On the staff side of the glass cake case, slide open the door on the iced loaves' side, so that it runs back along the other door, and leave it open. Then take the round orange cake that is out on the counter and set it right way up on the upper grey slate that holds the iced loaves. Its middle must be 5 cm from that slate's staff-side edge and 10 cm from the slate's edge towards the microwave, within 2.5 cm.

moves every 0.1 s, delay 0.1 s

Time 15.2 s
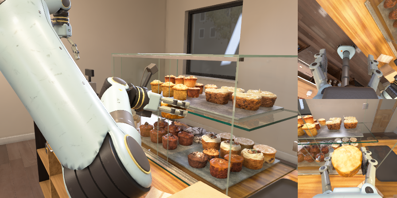C512 R522544431579528555557500418071e488541321 L408509501500600500598500482104e366469435

hold
hold
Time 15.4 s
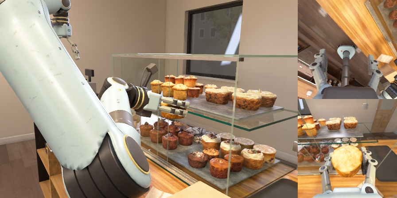C512 R522544431579528555557500418071e488541322 L408509501500600500598500482104e366469435

R508499504
R517499510
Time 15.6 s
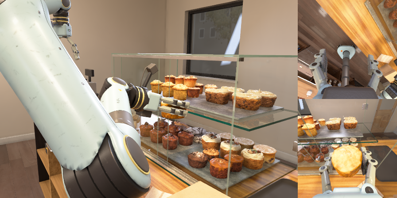C512 R523544431579528555557500418071e488541322 L408509501500600500598500482104e366469435

R527499517
R532499521
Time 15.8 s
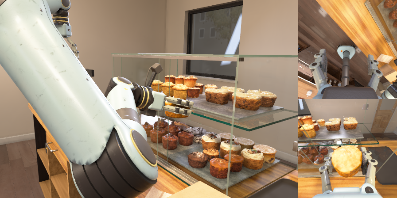C512 R527544433579528555557500418071e490540323 L408509501500600500598500482104e366469435

R535499523
R536499524
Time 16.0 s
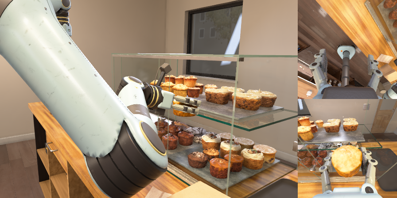C512 R536544440579528555557500418071e495538329 L408509501500600500598500482104e366469435

R537499525
R538498525
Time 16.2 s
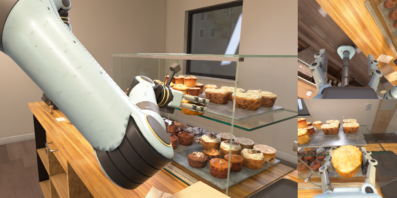C512 R544544445579528555557500418071e496537335 L408509501500600500598500482104e366469435

R538498525
R538498524
